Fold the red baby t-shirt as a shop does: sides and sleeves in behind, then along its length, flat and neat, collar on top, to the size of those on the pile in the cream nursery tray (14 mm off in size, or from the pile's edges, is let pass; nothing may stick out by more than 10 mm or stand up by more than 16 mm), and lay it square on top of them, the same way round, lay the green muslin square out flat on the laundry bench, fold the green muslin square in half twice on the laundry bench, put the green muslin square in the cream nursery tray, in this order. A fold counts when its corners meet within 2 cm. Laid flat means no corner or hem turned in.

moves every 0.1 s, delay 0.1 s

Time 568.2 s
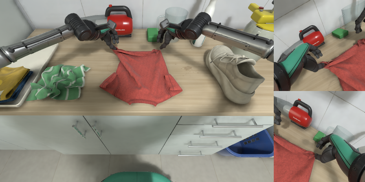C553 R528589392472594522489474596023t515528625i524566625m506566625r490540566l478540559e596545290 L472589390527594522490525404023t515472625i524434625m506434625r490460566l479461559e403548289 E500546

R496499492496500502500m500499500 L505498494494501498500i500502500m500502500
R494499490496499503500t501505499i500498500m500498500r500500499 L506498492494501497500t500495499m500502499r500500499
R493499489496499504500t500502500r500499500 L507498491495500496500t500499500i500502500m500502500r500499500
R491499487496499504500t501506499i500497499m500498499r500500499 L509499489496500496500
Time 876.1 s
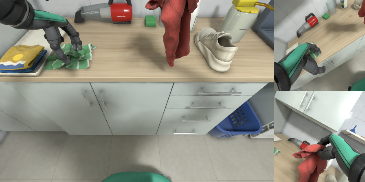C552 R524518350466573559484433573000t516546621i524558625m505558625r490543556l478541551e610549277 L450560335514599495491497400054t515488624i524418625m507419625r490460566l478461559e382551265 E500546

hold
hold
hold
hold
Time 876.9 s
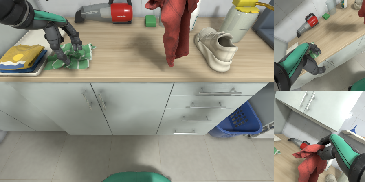C552 R524518350466573559484433573000t516546621i524558625m505558625r490543556l478541551e610549277 L450560335514599495491497400054t515488624i524418625m507419625r490460566l478461559e382551265 E500546

hold
hold
hold
hold
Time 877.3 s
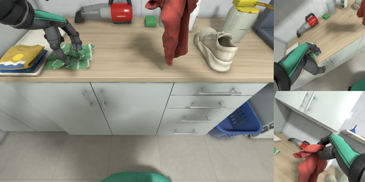C552 R524518350466573559484433573000t516546621i524558625m505558625r490543556l478541551e610549277 L450560335514599495491497400054t515488624i524418625m507419625r490460566l478461559e382551265 E500546

hold
hold
hold
hold
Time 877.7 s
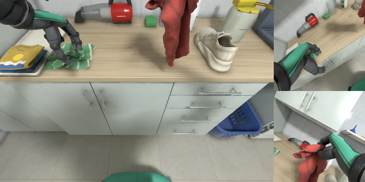C552 R524518350466573559484433573000t516546621i524558625m505558625r490543556l478541551e610549277 L450560335514599495491497400054t515488624i524418625m507419625r490460566l478461559e382551265 E500546

hold
hold
hold
hold
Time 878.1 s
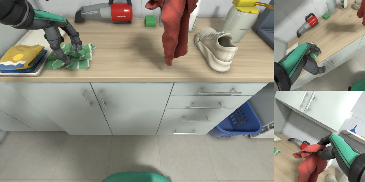C552 R524518350466573559484433573000t516546621i524558625m505558625r490543556l478541551e610549277 L450560335514599495491497400054t515488624i524418625m507419625r490460566l478461559e382551265 E500546

hold
hold
hold
hold
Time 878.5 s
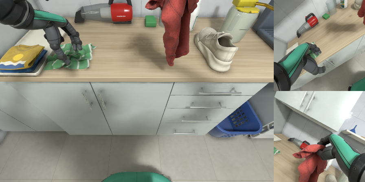C552 R524518350466573559484433573000t516546621i524558625m505558625r490543556l478541551e610549277 L450560335514599495491497400054t515488624i524418625m507419625r490460566l478461559e382551265 E500546

hold
hold
hold
hold
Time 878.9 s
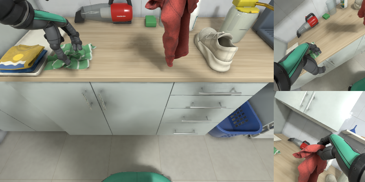C552 R524518350466573559484433573000t516546621i524558625m505558625r490543556l478541551e610549277 L450560335514599495491497400054t515488624i524418625m507419625r490460566l478461559e382551265 E500546

hold
hold
hold
hold
hold
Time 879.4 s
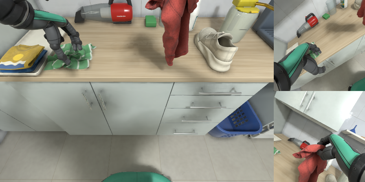C552 R524518350466573559484433573000t516546621i524558625m505558625r490543556l478541551e610549277 L450560335514599495491497400054t515488624i524418625m507419625r490460566l478461559e382551265 E500546

hold
hold
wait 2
B503500500
B509499500
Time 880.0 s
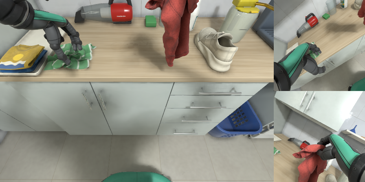C552 R524518350466573559484433573000t516546621i524558625m505558625r490543556l478541551e610549277 L450560335514599495491497400054t515488624i524418625m507419625r490460566l478461559e382551265 E500546

B517499500
B524498500
B530498499
B534497500
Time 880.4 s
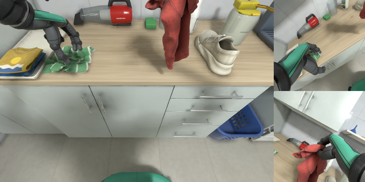C552 R524518350466572560484433572000t516546621i524558625m505558625r490543556l478541551e610549277 L450560335514599496491497400054t515488624i524418625m507419625r490460566l478461559e382551265 E500546

B536497500
B536497500
B535498500
B533498500
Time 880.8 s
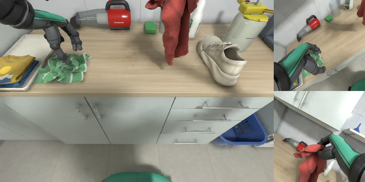C552 R524518350466573559484433573000t516546621i524558625m505558625r490543556l478541551e609549277 L450560335514599495491497400054t515488624i524418625m507419625r490460566l478461559e382551265 E500546

B529498500
B523498500
B515499500
B507499500
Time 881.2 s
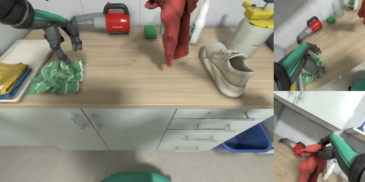C553 R524518350466573559484433573000t516546621i524558625m505558625r490543556l478541551e610549276 L450560335514599495491496400054t515488624i524418625m507419625r490460566l478461559e382551264 E500546

hold
hold
hold
hold
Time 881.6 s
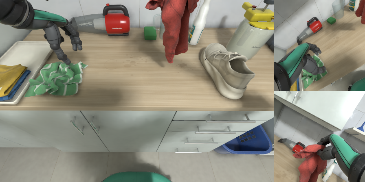C552 R524518350466573560484433572000t516546621i524558625m505558625r490543556l478541551e610549277 L450560335514599496491497400054t515488624i524418625m507419625r490460566l478461559e382551265 E500546

hold
hold
hold
hold
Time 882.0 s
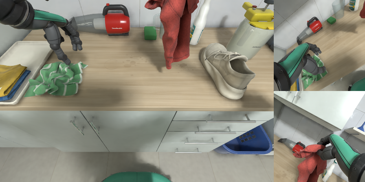C552 R524518350466573559484433573000t516546621i524558625m505558625r490543556l478541551e610549276 L450560335514599495491497400054t515488624i524418625m507419625r490460566l478461559e382551265 E500546

hold
hold
R502500506501497501500 L493499500
R505499512502493501500 L485499499501501500500
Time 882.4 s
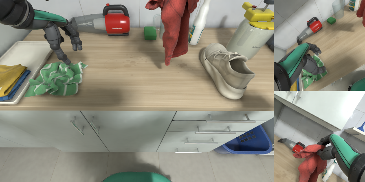C552 R524518350466573559484433573000t516546621i524558625m505558625r490543556l478541551e610549277 L450560335514599495491497400054t515488624i524418625m507419625r490460566l478461559e382551265 E500546

R506499515502491501500 L480499499
R506500516502490501500 L477498499501501499500
R505501517502489502500 L474499499501502499500
R505500518503489502500 L472499499501502499500
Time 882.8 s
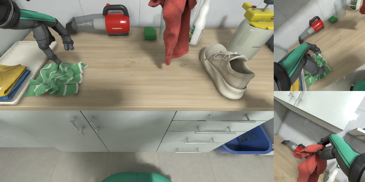C552 R526518356457571556476431568000t516546621i524558625m505558625r490543556l478541551e611550274 L442560335514599497490498401054t515488624i524418625m507419625r490460566l478461559e378548257 E500546

R505500518503488502500 L471498499501501499500
R505501518503487502500 L470498499501501499500
R504500519503487502500 L469499499501502499500
R504500518503487502500 L470499499501502499500
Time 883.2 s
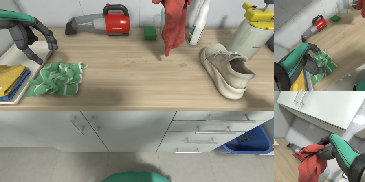C552 R528518364446567550466428560000t516546621i524558625m505558625r490543556l478541551e611550274 L429559334516599498487500401054t515488624i524418625m507419625r490460566l478461559e373538244 E500546

R502500517504486502500 L471498499501502499500
R501501516504485502500 L471498499
R499501513503485502500 L473498499501501499500
R497501511503484501500 L475498499
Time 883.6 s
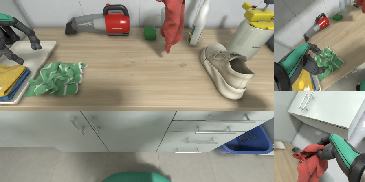C552 R528518371434563540457424548000t516546621i524558625m505558625r490543556l478541551e605554280 L417558334516599499484501401054t515488624i524418625m507419625r490460566l478461559e372521233 E500546

R494505510502484498500 L478499499501501500500
R492511509500484495500 L483499499501501500500
R491517509498483493500 L491499500
R491521508498483493500 L497500500
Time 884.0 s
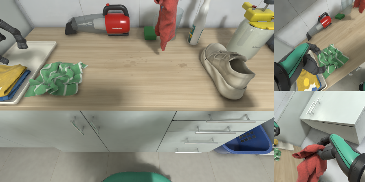C552 R526521375427564525445424534000t516546621i524558625m505558625r490543556l478541551e594553289 L407558333517598500483503402054t515488624i524418625m507419625r490460566l478461559e373516228 E500546

R491519506499486494500 L500500500
R493516505499490495500
R494514504499492496500
R493515504500492496500
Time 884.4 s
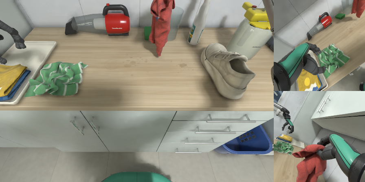C552 R522529377429570508432430523000t517546621i524558625m505558625r490543556l478541551e584548296 L406558333517599500483503402054t515488624i524418625m507419625r490460566l478461559e373516228 E500546

R487519504500491493500
R481525504500490489500
R475528501500490487500
R471530496500491487500t501516493
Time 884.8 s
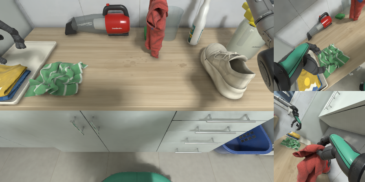C552 R516538379437577498423437513000t517546621i524558625m505558625r490543556l478541551e574541301 L406558333517599500483503402054t515488624i524418625m507419625r490460566l478461559e373516228 E500546

R468531492501492487500
R467532490501492487500
R468532488501491487500i498489496
R469531486501491488500
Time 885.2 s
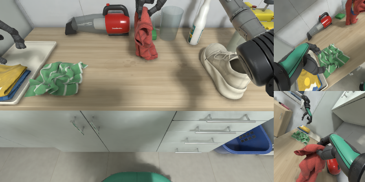C552 R503553376453588491412453501000t517546621i524558625m505558625r490543556l478541551e563539304 L406558333517599500483503402054t515488624i524418625m507419625r490460566l478461559e373516228 E500546

R470530483501492488500
R472529481502492487500i497489496e489506499
R473528478503492487500e492507500
R474527476503492488500e492511500
